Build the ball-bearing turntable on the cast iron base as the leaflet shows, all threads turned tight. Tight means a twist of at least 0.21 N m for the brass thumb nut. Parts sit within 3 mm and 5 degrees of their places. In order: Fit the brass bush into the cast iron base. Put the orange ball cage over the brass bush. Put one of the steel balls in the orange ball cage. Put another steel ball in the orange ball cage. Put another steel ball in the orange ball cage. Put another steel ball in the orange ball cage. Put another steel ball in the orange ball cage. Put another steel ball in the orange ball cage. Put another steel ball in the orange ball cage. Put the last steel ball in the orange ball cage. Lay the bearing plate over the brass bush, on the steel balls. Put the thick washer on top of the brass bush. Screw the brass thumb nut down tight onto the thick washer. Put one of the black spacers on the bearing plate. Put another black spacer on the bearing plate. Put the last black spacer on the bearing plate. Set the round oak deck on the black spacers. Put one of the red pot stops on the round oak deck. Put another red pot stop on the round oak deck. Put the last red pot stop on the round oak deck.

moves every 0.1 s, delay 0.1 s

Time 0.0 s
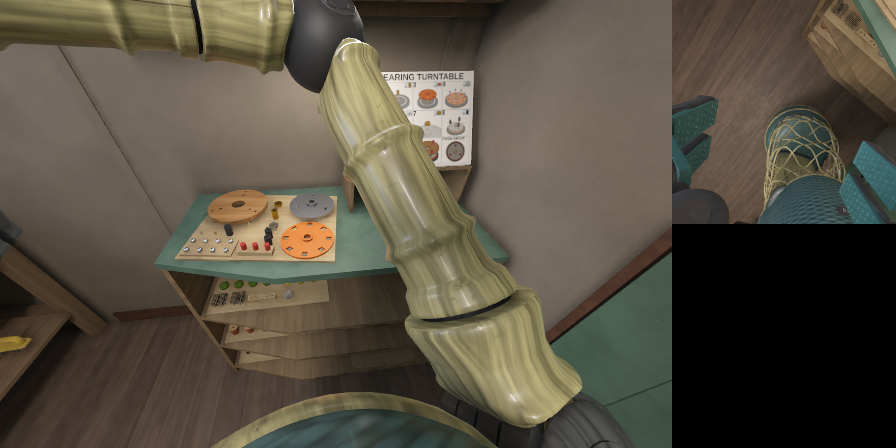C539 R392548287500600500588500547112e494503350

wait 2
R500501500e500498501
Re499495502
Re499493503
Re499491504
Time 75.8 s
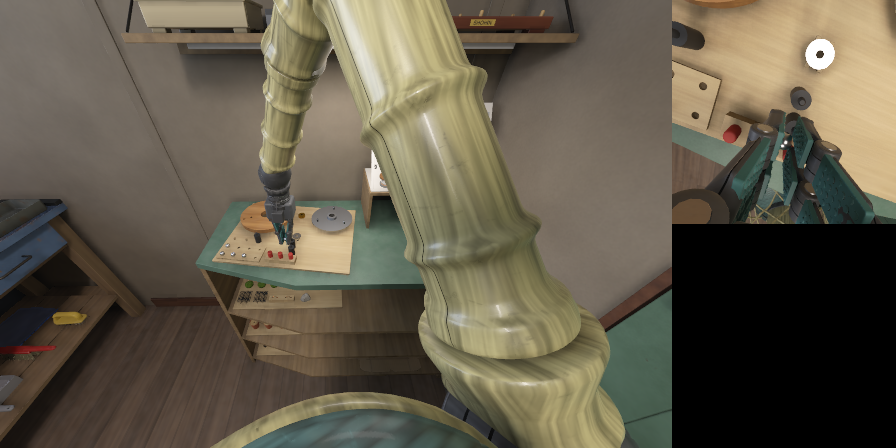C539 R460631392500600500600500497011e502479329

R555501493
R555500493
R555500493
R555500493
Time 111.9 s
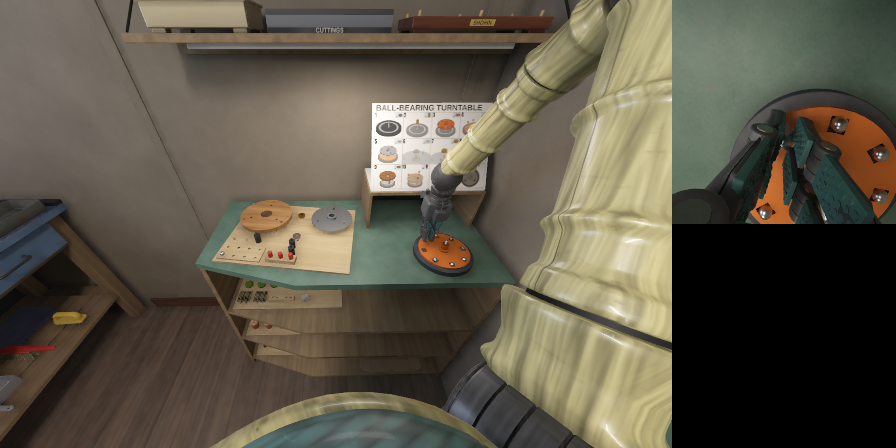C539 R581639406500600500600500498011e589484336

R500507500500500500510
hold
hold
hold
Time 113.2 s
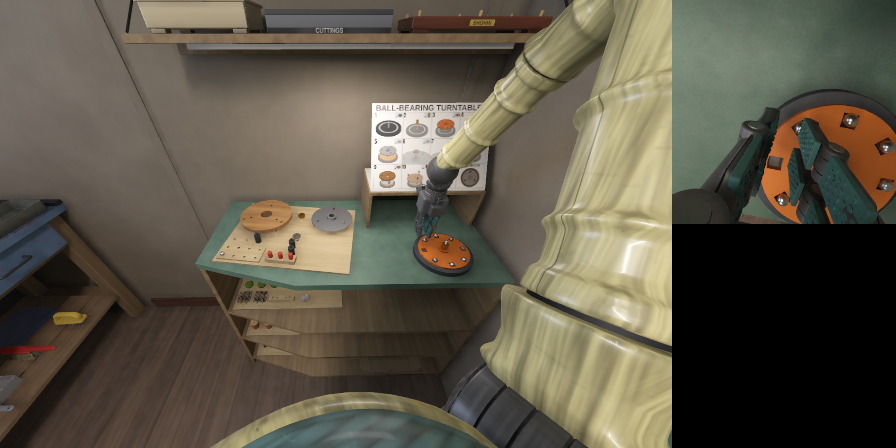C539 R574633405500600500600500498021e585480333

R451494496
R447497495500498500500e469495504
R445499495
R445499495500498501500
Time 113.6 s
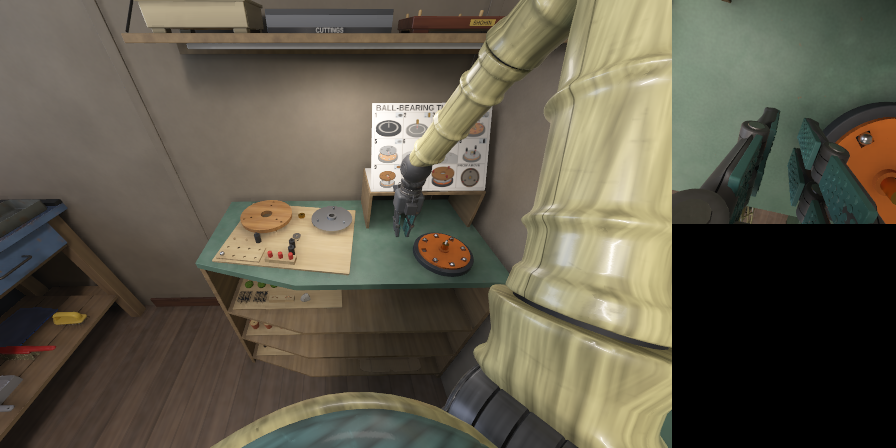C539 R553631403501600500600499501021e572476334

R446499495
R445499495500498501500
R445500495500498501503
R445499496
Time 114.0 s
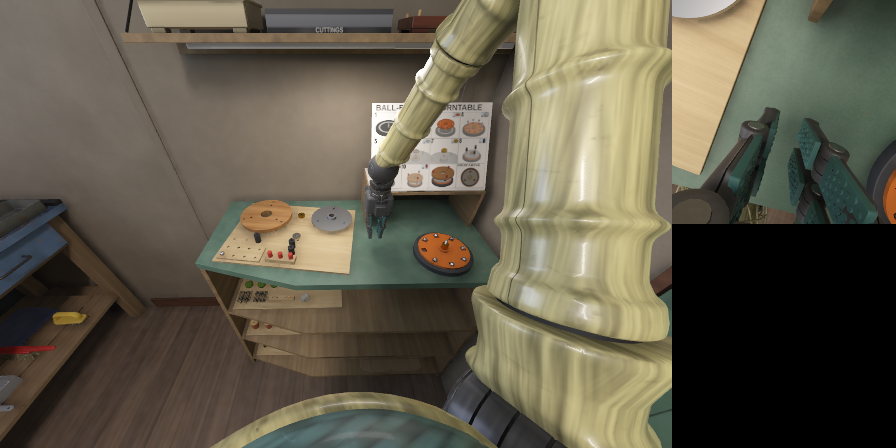C539 R529631401500600500600500503021e556475336

R446499496500499500500e468501503
R446499496500498500500e469502503
R446500495500498501500e468503502
R445500496500498501500
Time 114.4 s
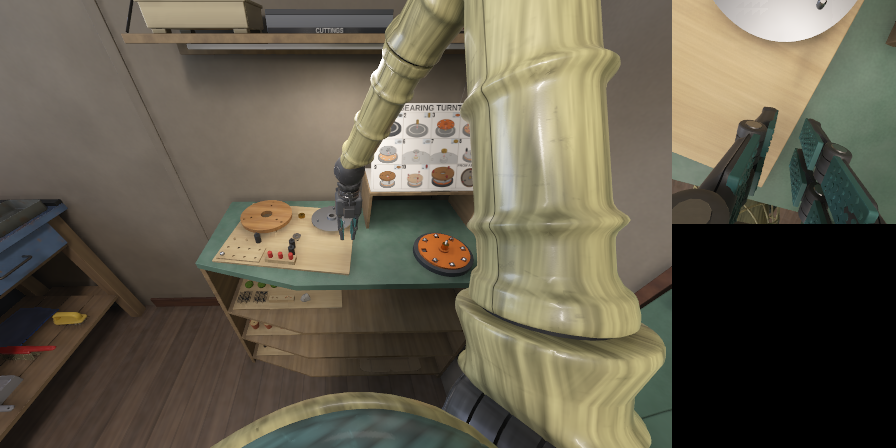C539 R505631399501600500600499506024e540476337

R445499496500498501500
R445499495500498501500
R445499495
R445500495500498501500
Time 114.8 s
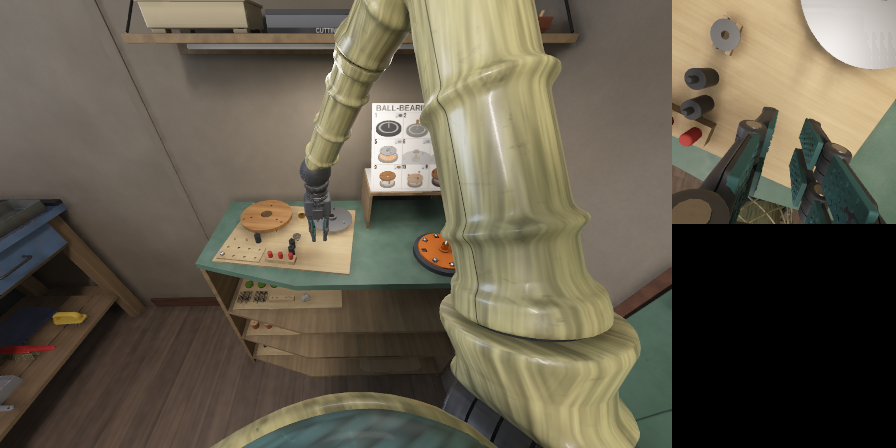C539 R481631397501600500600499508024e524477336

R446499496
R446500496500498501500
R446500496
R446499495500498500500e470511498
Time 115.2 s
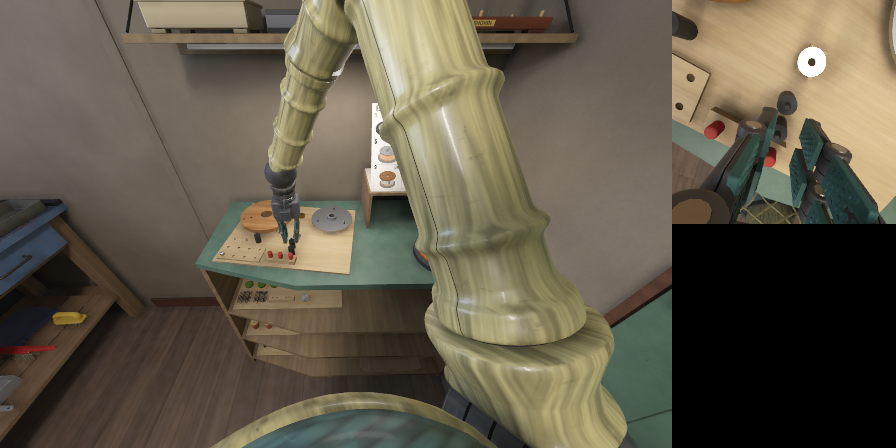C539 R457631395500600500599500511024e509481335

R446499496
R446500496500498501500
R446501495500498501500
R446500495500498501500
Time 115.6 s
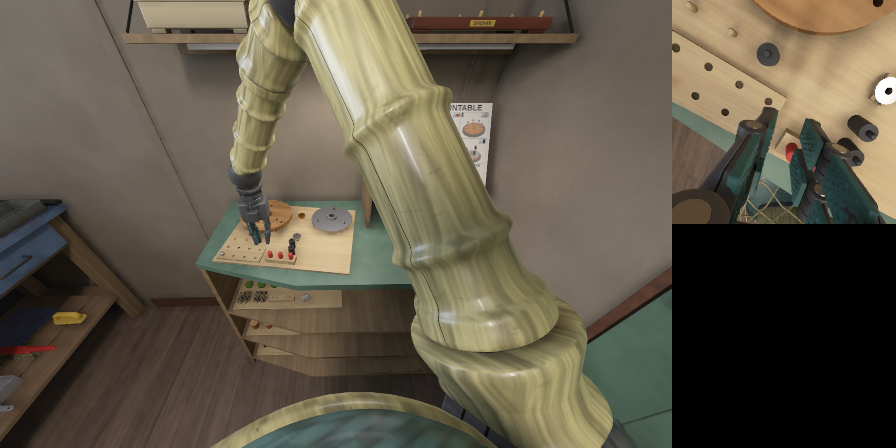C539 R434631393501600500599499514024e494486333

R447500496
R451502496501499501500
R457505496500498500500
R465507497
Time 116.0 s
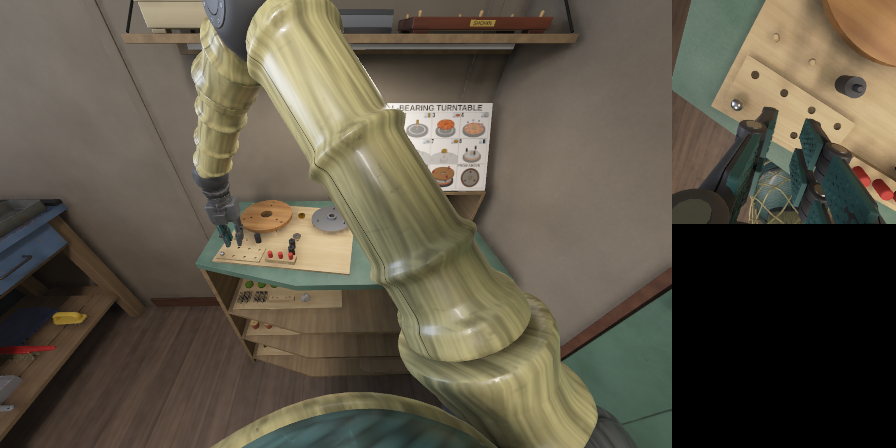C539 R411632391500600500599499516024e481494331

R472510498500499501500
R482512499
R490512499
R496508499
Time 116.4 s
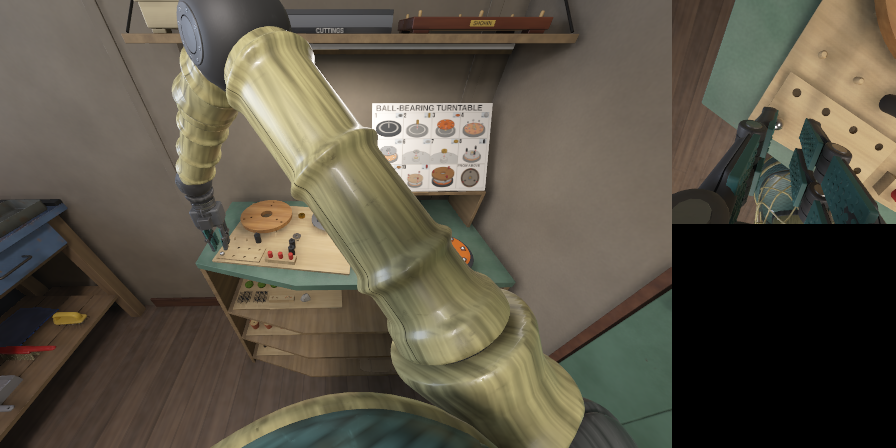C539 R401636390500600500599500517024e473501331

hold
hold
hold
hold
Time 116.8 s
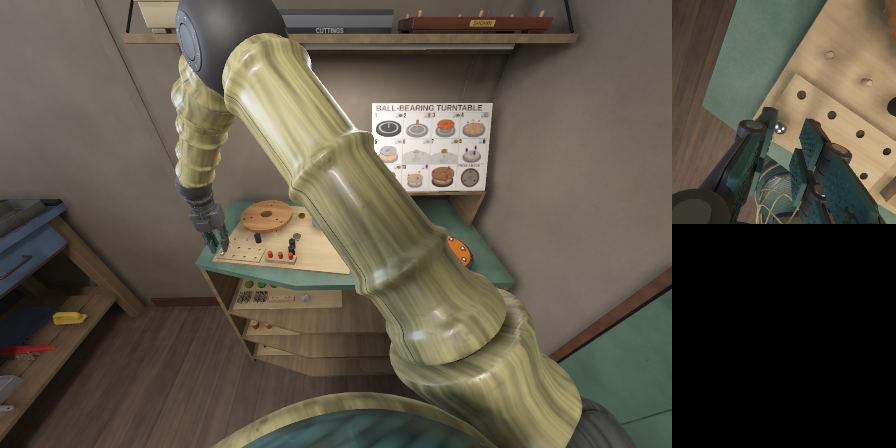C539 R400638390500600500599500517024e471502332

R498508500
R497516500
R498518500
R499514500
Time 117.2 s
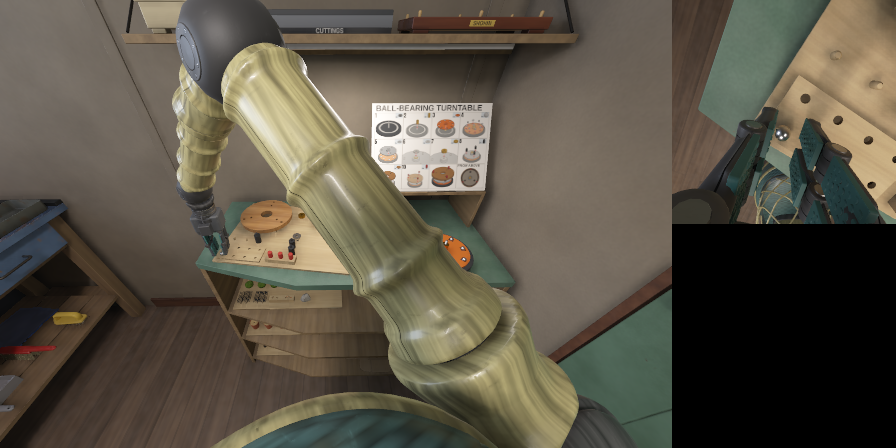C539 R399642390500600500598500517024e470505332

R500508499
hold
hold
R500499500501500500476
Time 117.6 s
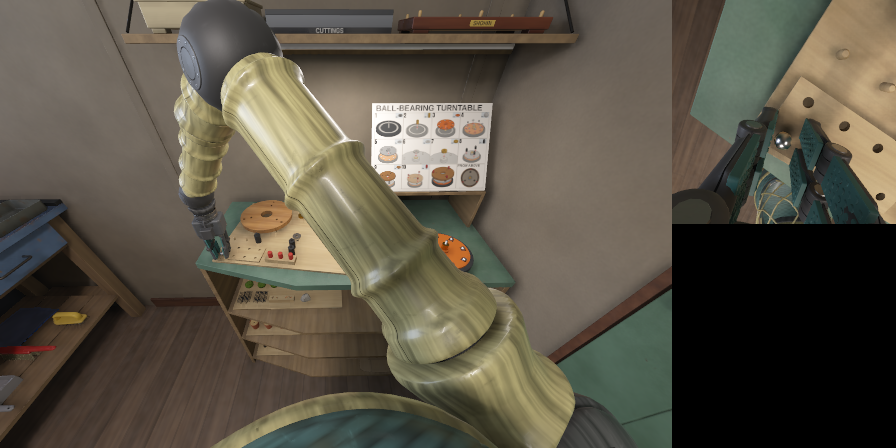C539 R399645389500600500599500517024e469507333

hold
R500500500500500500500
hold
R500500500
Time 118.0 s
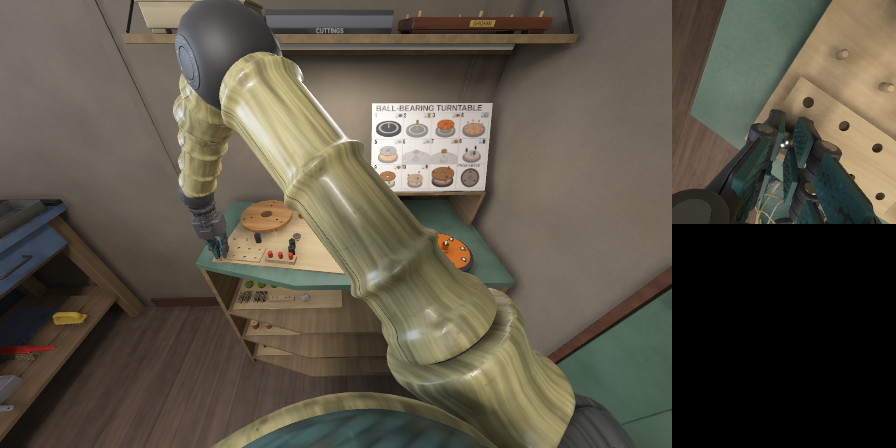C539 R399645390500600500599500517011e469507333

hold
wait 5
R501494500
R501486500
R504478500
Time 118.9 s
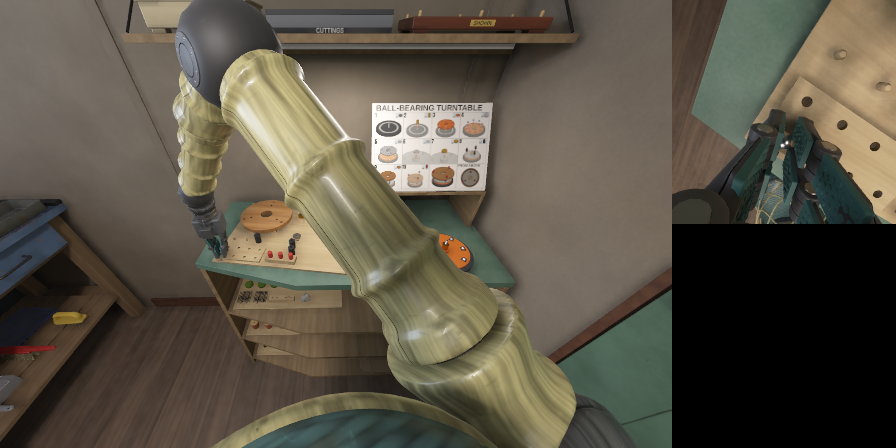C539 R400644389500600500599500517011e469506333

R509475499e515483497
R519476499
R529481500
R539486501
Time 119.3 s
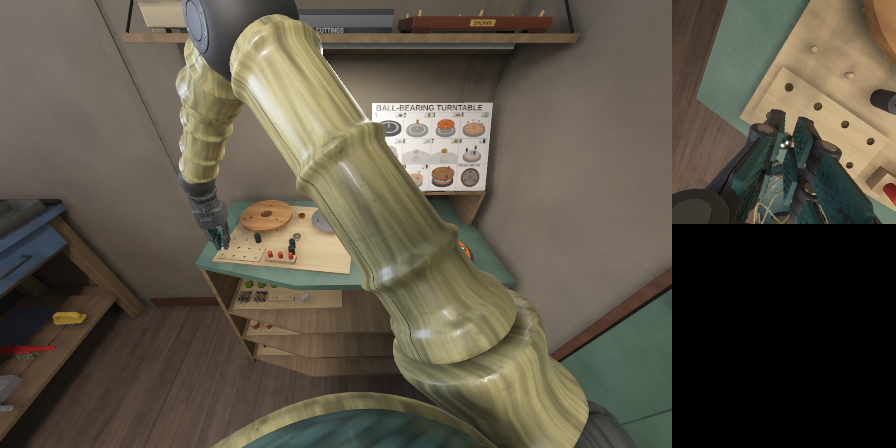C539 R405633389500600501599500517011e475498331

R547492501
R551496501
R552499500
R553501500
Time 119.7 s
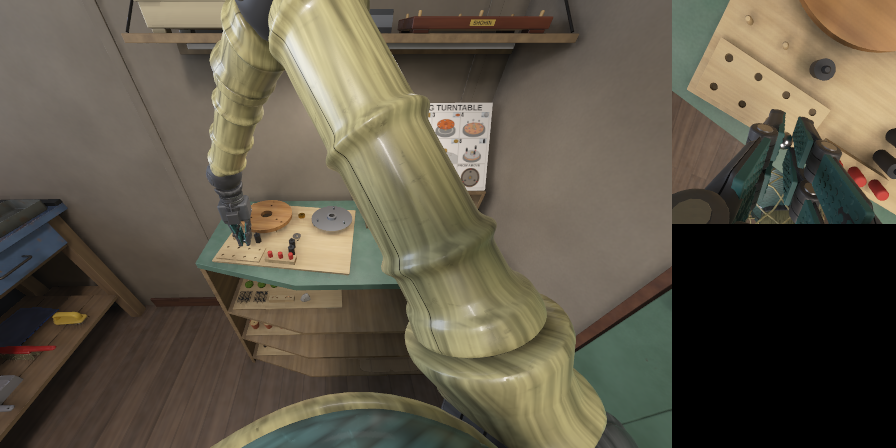C539 R426630390499600500599501517011e487489331

R553501500
R554500501
R554500501
R553501501
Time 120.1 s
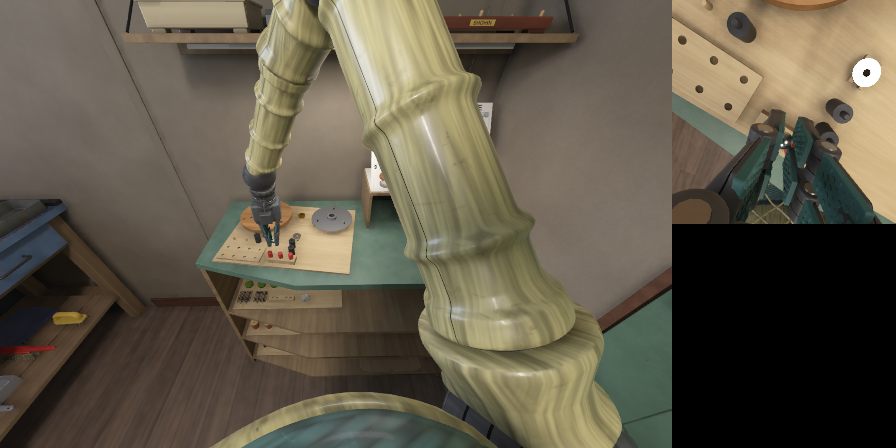C539 R450631391499600500599501517011e501482333

R552501500
R553500500e535491503
R554500500
R554501501
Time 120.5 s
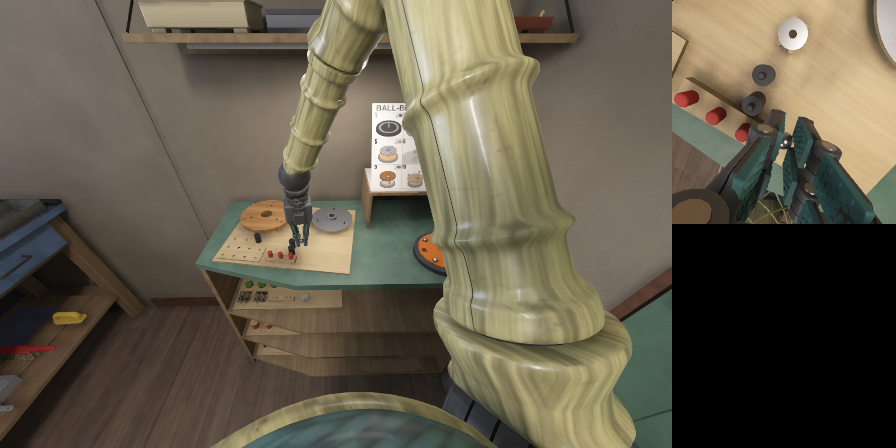C539 R473631391499600500599501517011e517478334

R553501501
R553501500
R553500500
R553500500
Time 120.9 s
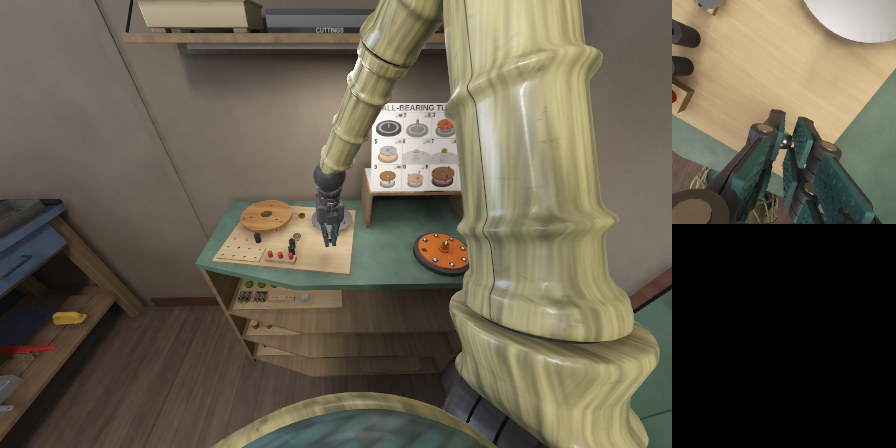C539 R497631392499600500599501517011e533475335

R553500501
R553501501
R554501501e537499497
R554501501e538500496
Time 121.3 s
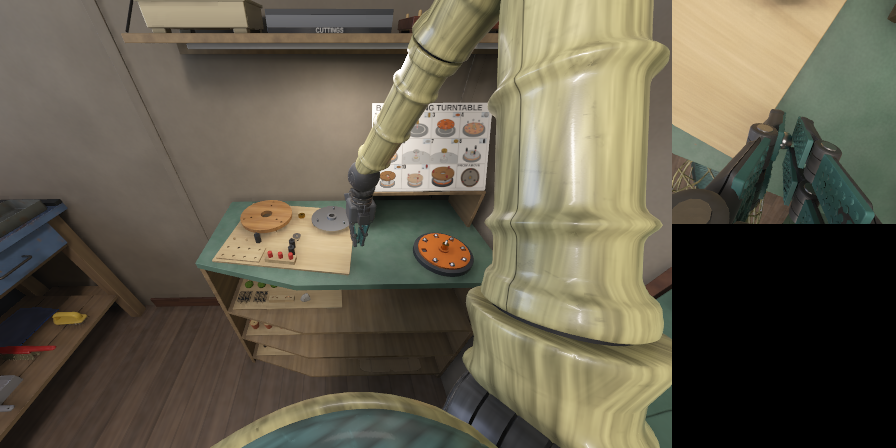C539 R520632392499600500599501517011e548473334

R553500501e535500495
R553500500e534501494
R553500501e534501493
R553501501e533503492
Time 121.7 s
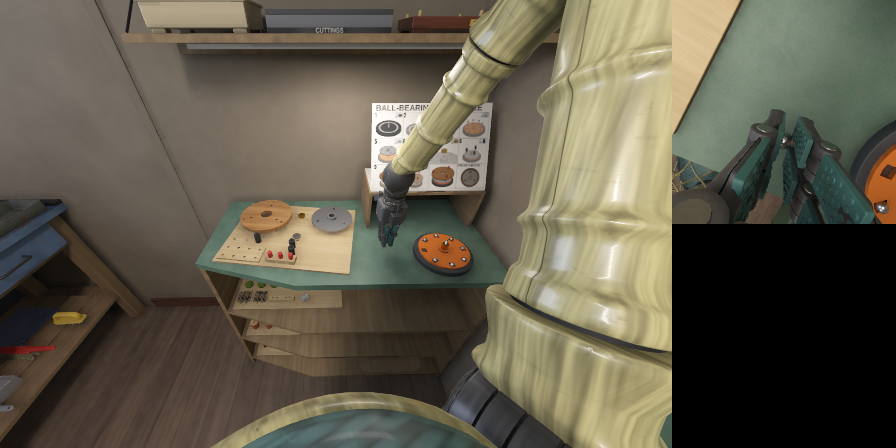C539 R544632393499600500599501517011e566474332

R552501501e533503492
R548502501e529504493
R543503501e525505495
R535505501e520506497
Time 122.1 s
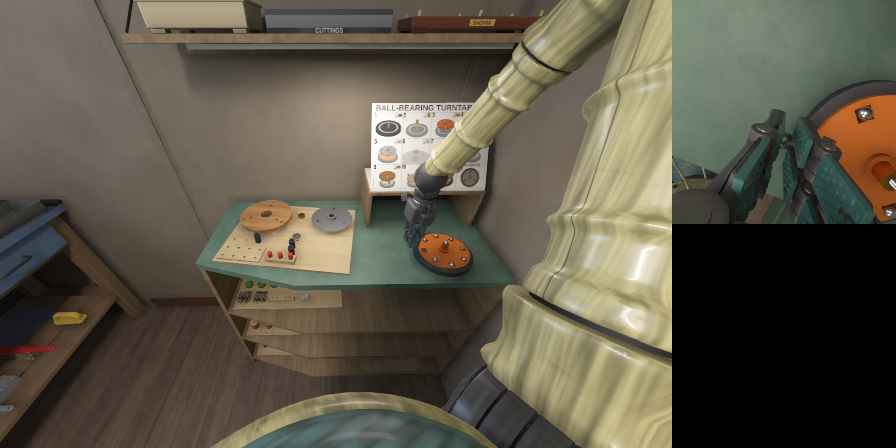C539 R565633393499600500599501517011e582475329

R527506501
R518507501
R510507500
R504505500
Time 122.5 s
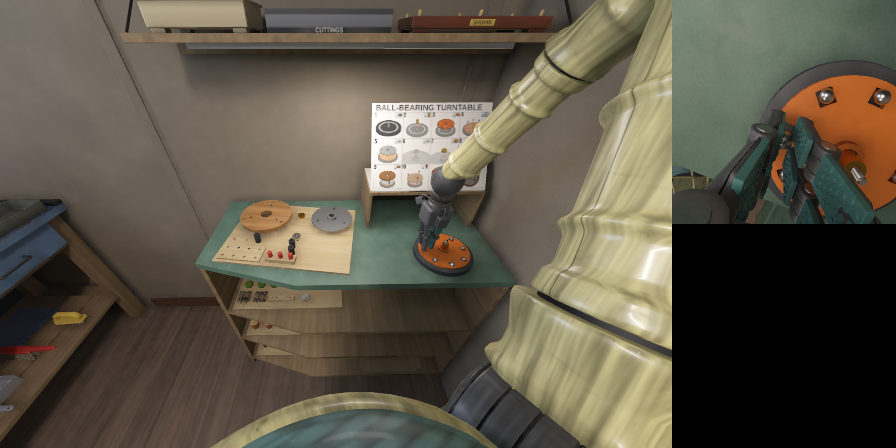C539 R576636393499600500599501517011e590478328

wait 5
R499499499
hold
hold
hold
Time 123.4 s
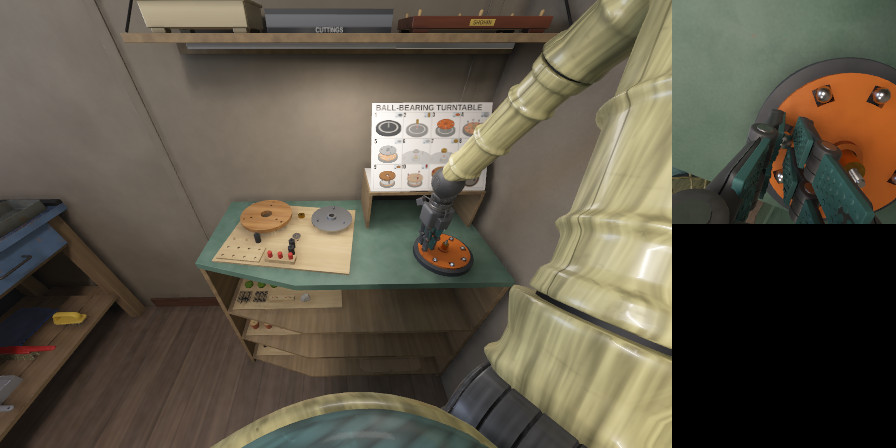C539 R577637393500600500599500517011e590479329

R499507500
R499513500
R499513500
R499507500501500500510
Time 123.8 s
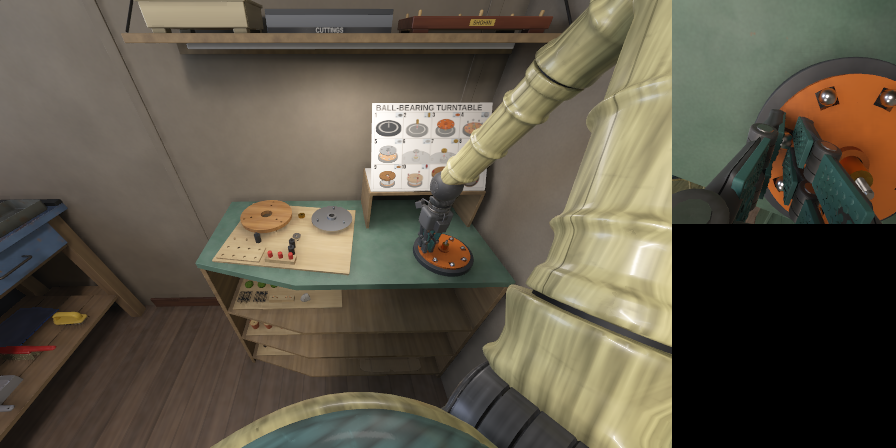C539 R577640393500600500599500517011e589480331

R499502499
hold
hold
hold
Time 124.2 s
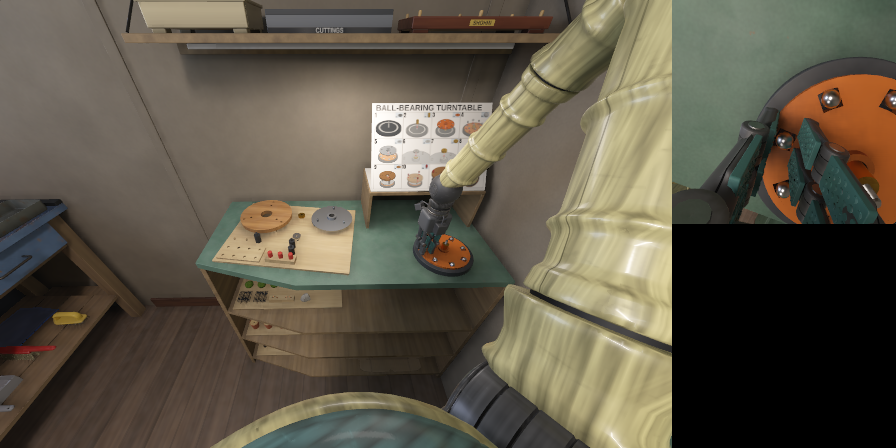C539 R576642394500600501599500517021e589481333

hold
R500489500
R499478500
R495476499
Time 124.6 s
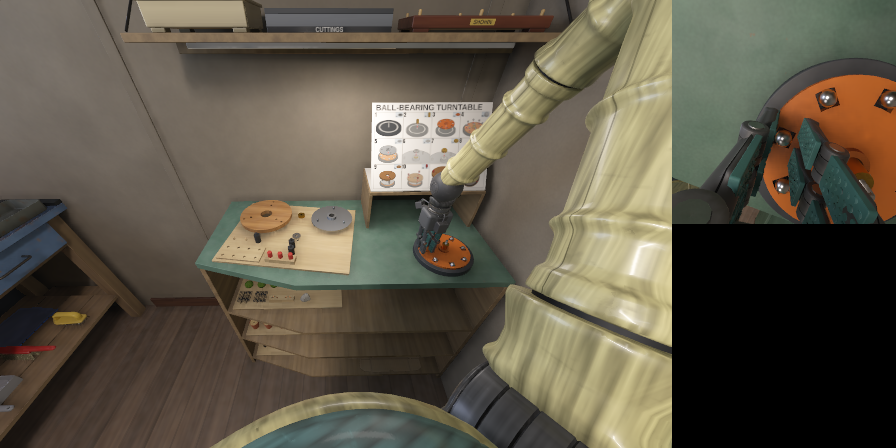C539 R576639393500600500599500517021e589480331

R490481499499500500505
R482486502
R473489504500499500508
R463492504e479495504
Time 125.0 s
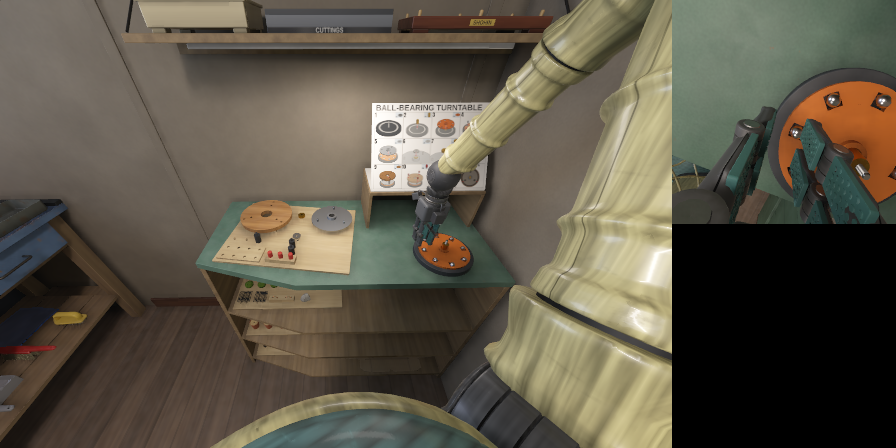C539 R571631394500600500599500517029e586476326

R455495504500500500506e474496508
R451498505e470498512
R449500507500500500507e468500513
R450501510
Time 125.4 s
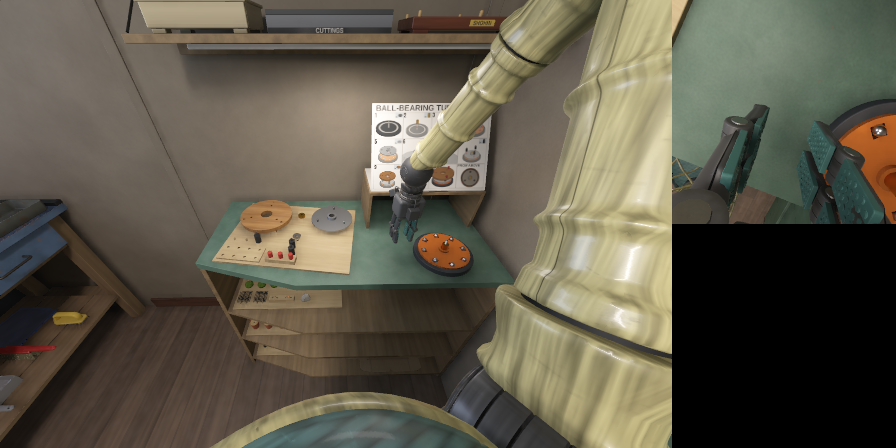C539 R551630396500600500598500517042e575474330

R450501512500500501505
R451501515
R452501518
R454501523
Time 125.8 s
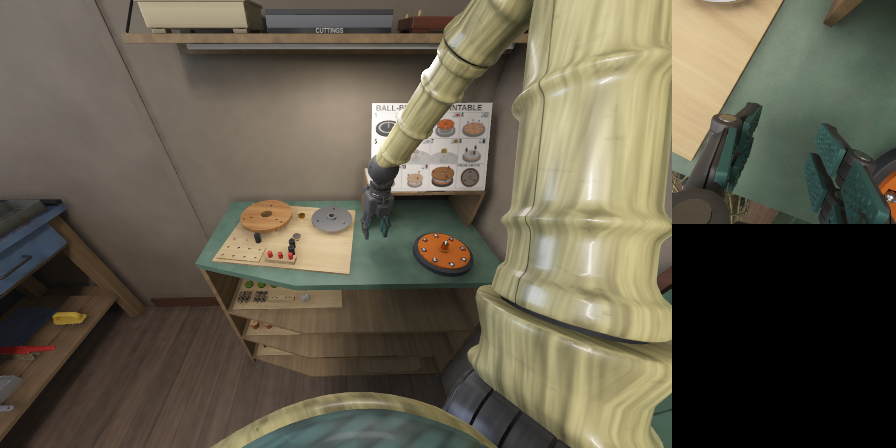C539 R530630402501600500598500518051e560475336

R456501527
R460501531
R463501535
R467501539
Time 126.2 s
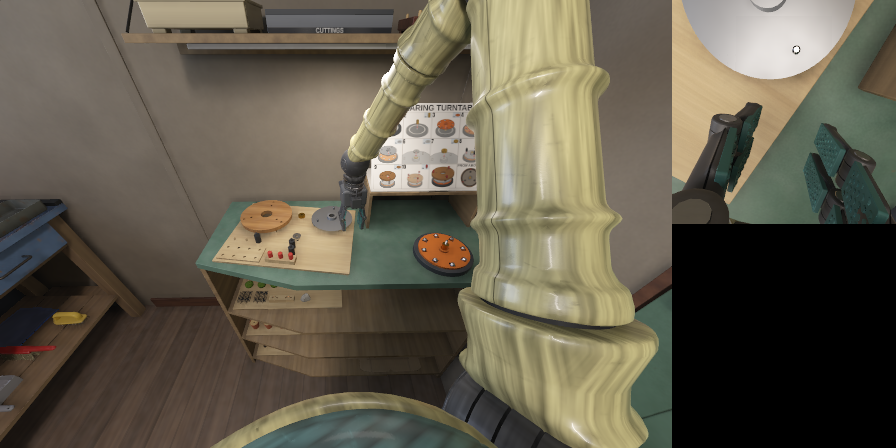C539 R511631414500600500598500518051e547481343

R472502542e486522522
R478503540e490523521
R483504535e491521519
R488505529e492518516
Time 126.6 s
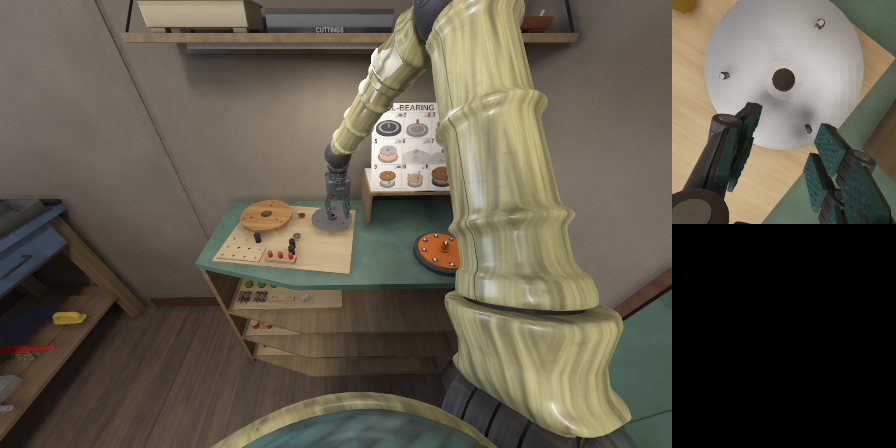C539 R499632431500600499598500518051e539490353

R490506523e493516513
R494508515e495513510
R497508508e496509507
R498505503e498505503
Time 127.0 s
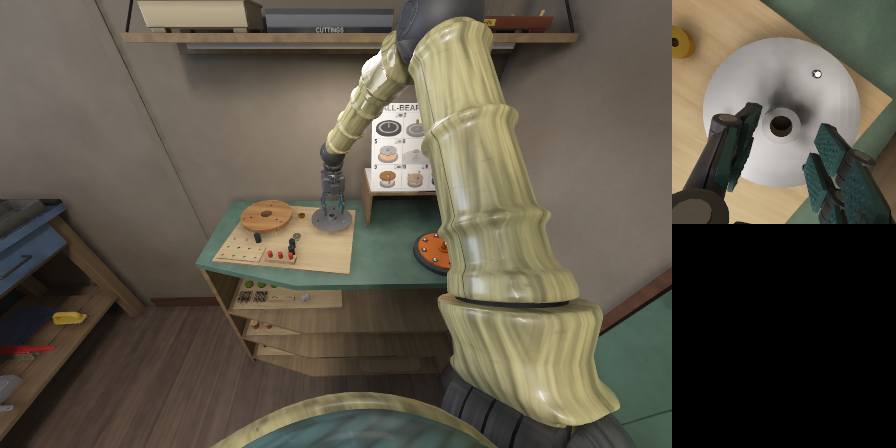C539 R495635440500600499598500518051e536498359

R499501501e500501501
hold
hold
hold
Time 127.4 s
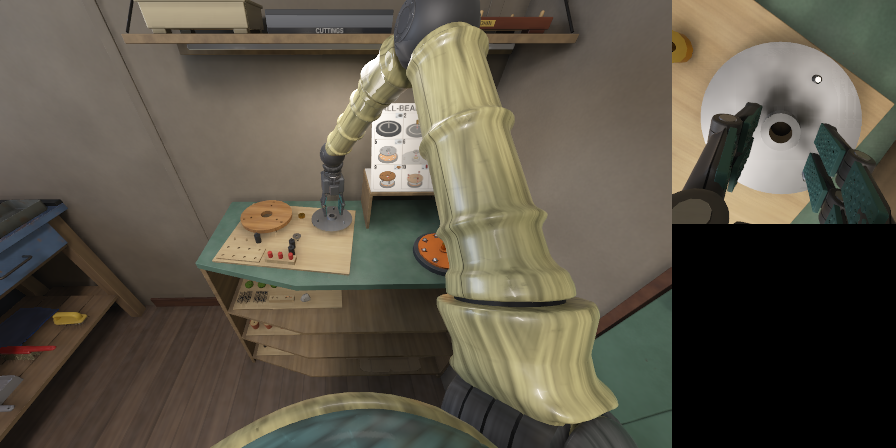C539 R495636440500600500598500518051e535499360

hold
R498506499
R497513499
R498515499
R499513500
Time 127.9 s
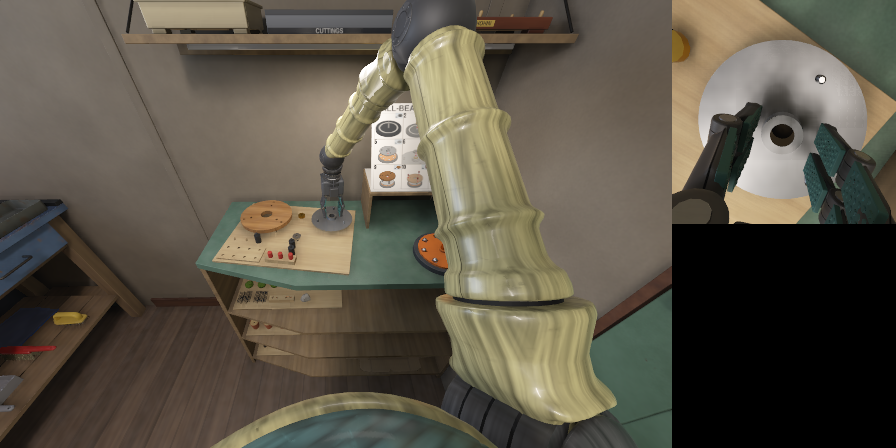C539 R494639440500600500598500518051e534500361

hold
R500501499
R500499499500500500460
R500500500500501500460
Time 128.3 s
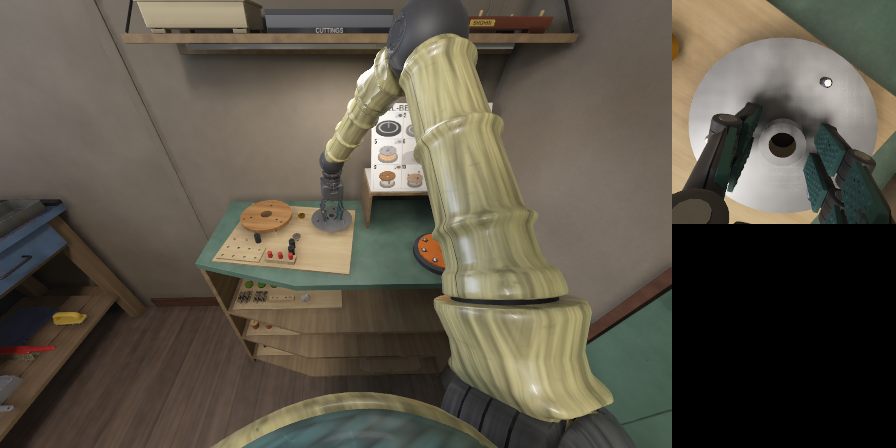C539 R494643440500600500598500518051e534502362

R499500500500501500460
R500500500500500500462
hold
hold
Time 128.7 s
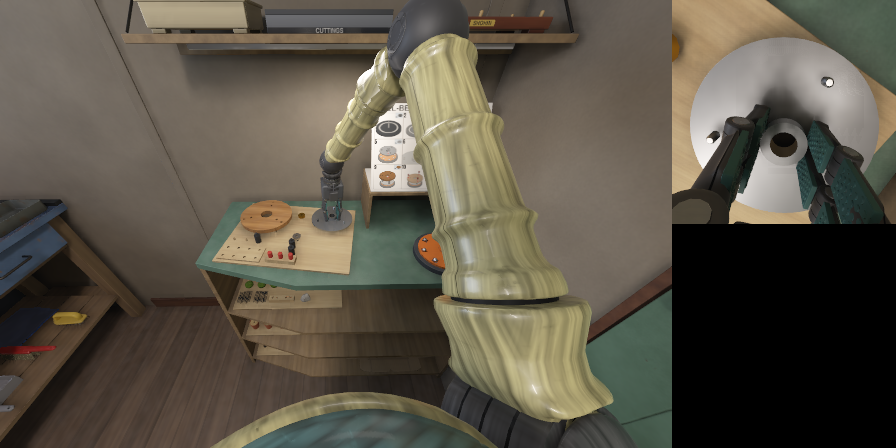C539 R494643440500600500598500517038e534502362

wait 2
R500492500
R500485499
R500479494
R501477488
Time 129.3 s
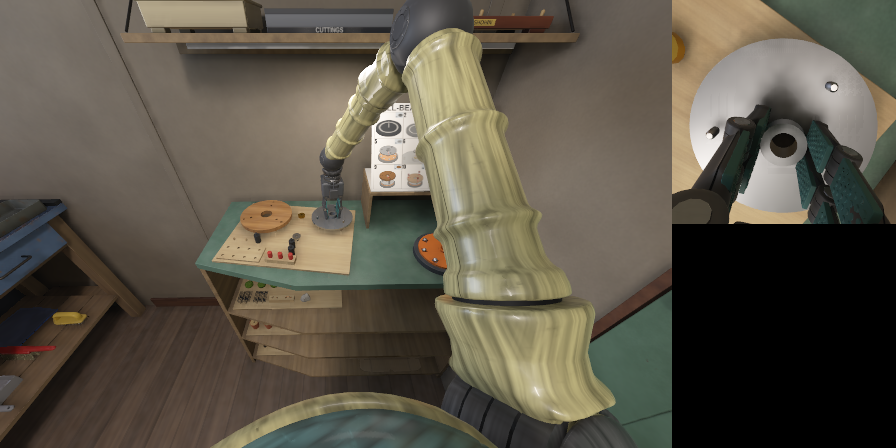C539 R494639440500600500599501517036e534501361

R503480478500502499500
R505484469500503499500
R509487459500504500500e507473476
R513489452500505500500e510472473
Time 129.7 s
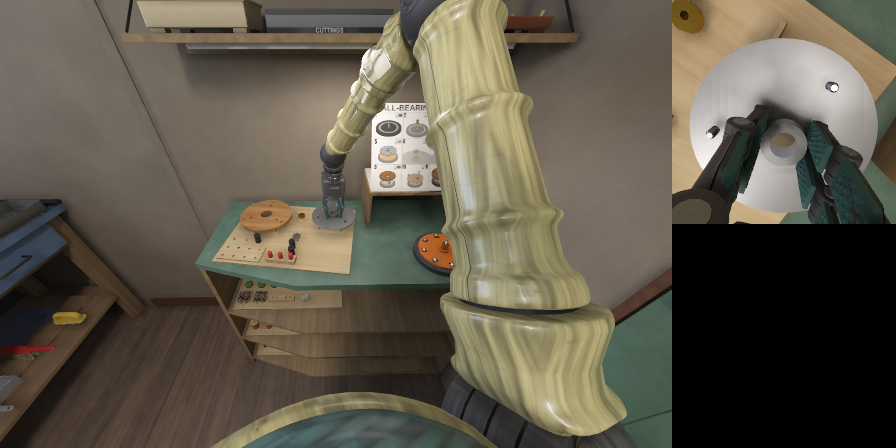C539 R496632429500600500599500514037e535491353

R521491450499505500500
R527493453499504500500
R535494459499504500500
R542494464499505499500
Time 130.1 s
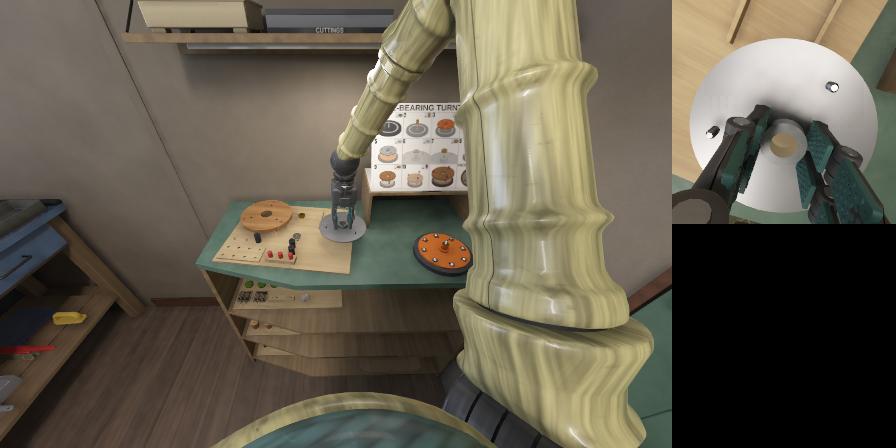C539 R507629409500600501600500507037e541479342

R547494472499505499500
R551494478499505500500
R553495484499505500500
R555495488500505499500
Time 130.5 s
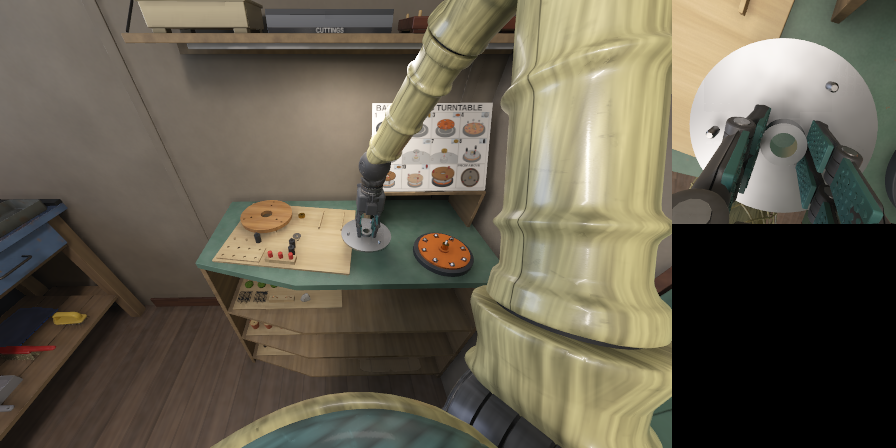C539 R528627397499600500600501499037e552472332

R554494492500505499500e533495486
R555494494500505499500
R556494498500505499500
R557495500500505499500
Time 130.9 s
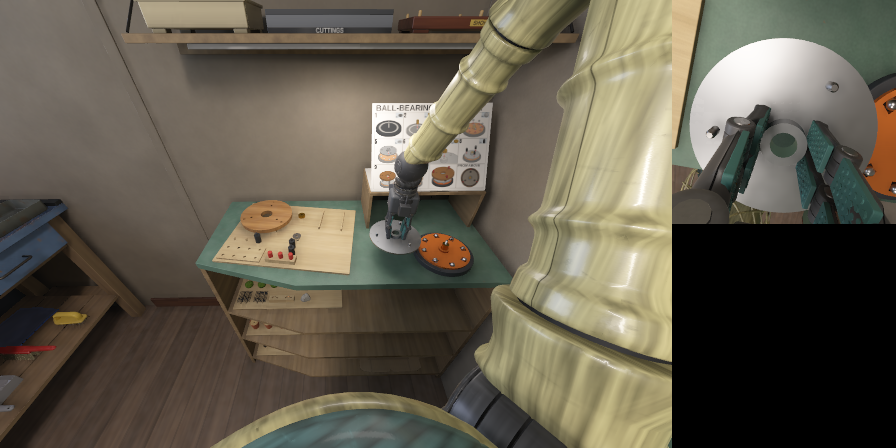C539 R552625394500600500600500492037e567470326

R556494500500505499500
R555494500500505499500
R552496500500505499500e530504490
R548498500500504499500e526505492
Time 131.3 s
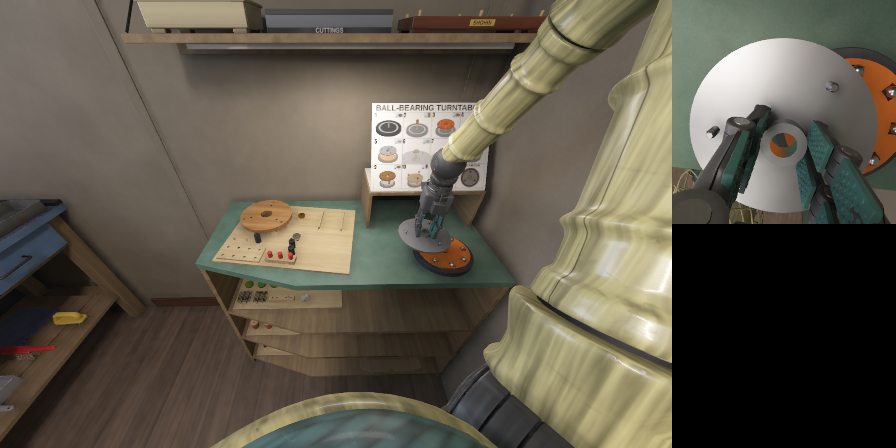C539 R576623394500600500599500484037e581470321

R540500500500503499500e509503499
R531502500500503499500e500502503
R520504500e501504505
R513507500e503506507
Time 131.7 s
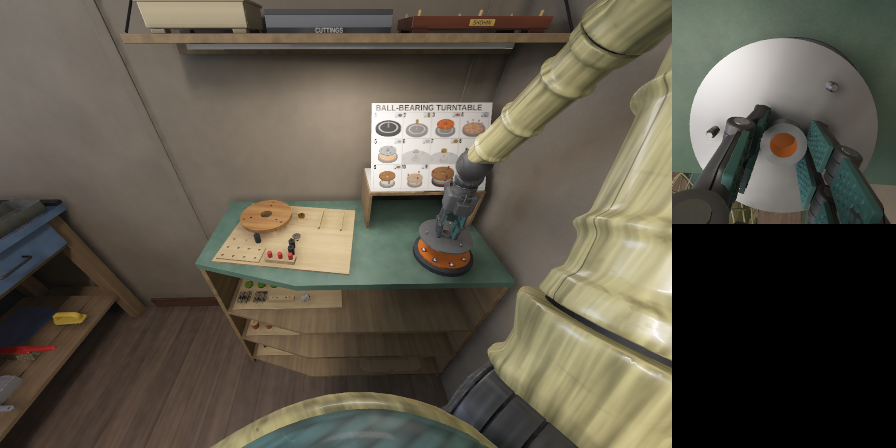C539 R591624394500600500598500479037e588472319

R507514500
R502519500
R499513500
hold
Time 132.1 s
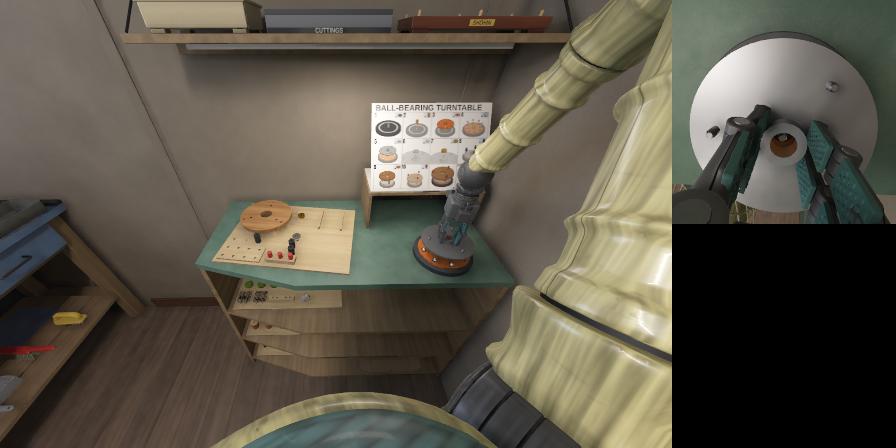C539 R594631394500600500598500479037e589475324

hold
hold
R500499500
R500501501
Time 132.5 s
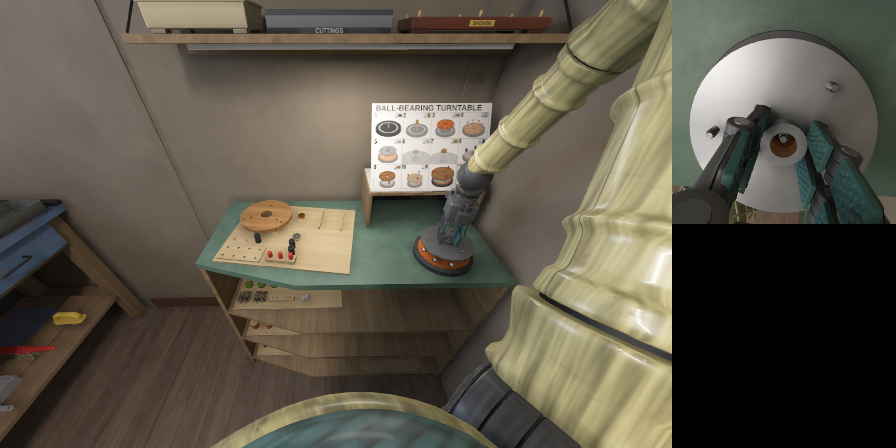C539 R594631394500600500598500479037e589476325

R500501500
R499502499
R499503499
R500504500
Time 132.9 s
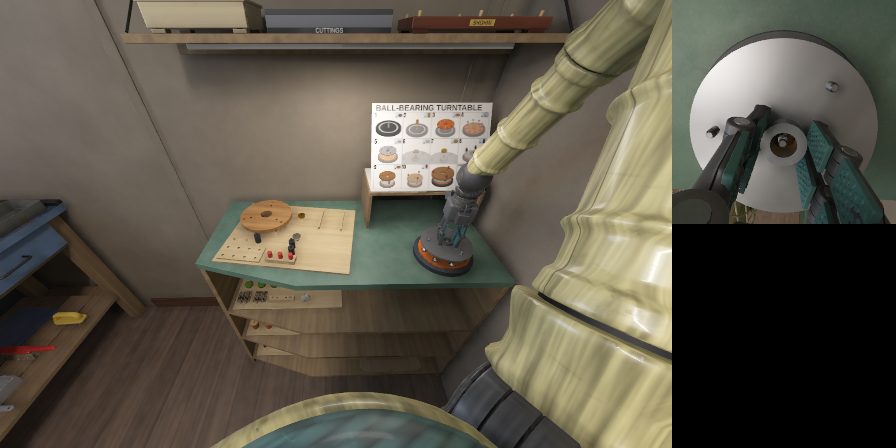C539 R594633394500600500598500479037e589476326

R500502500
hold
hold
hold
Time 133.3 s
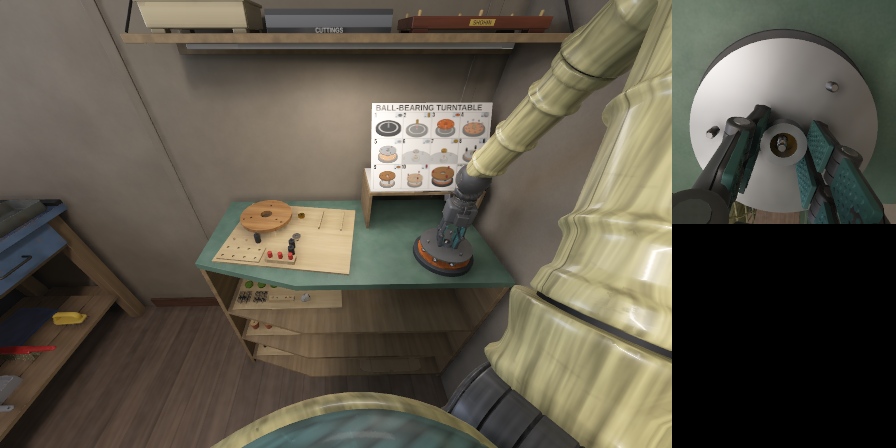C539 R594634394500600500598500479037e590477327

hold
R500503499
R499506499
R499507500500501500500
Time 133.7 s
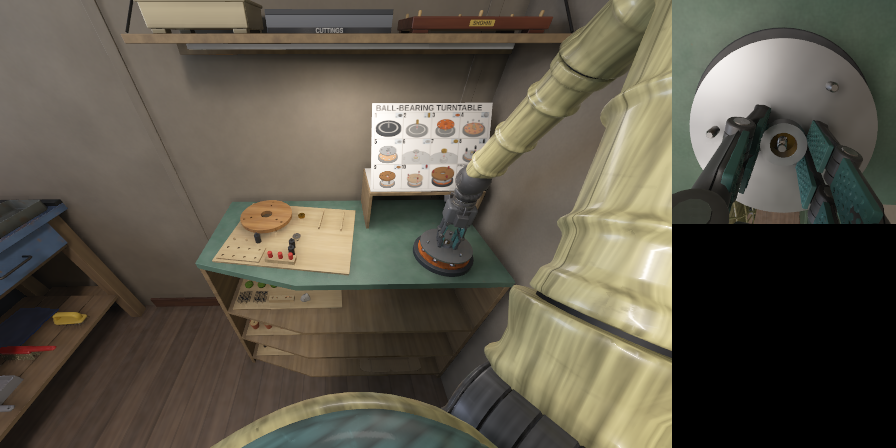C539 R594636394500600500598500479037e590478327

R500506500500501500511
hold
hold
R499500499
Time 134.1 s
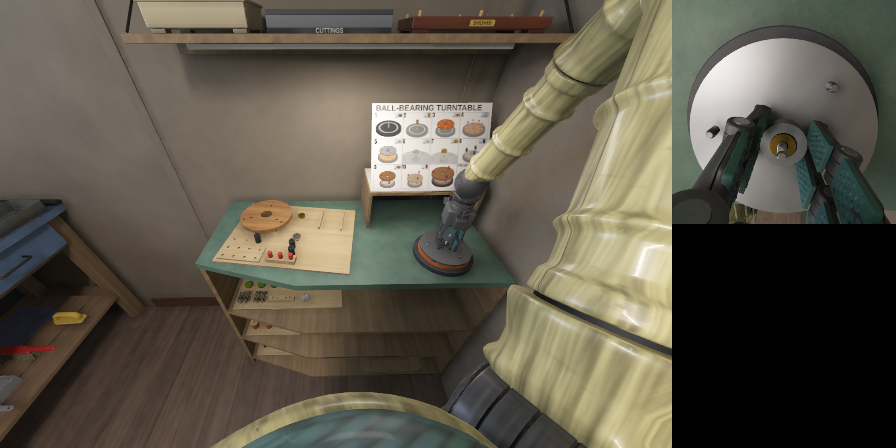C539 R594638394500600500598500478037e590479330

hold
hold
hold
hold
R500492500
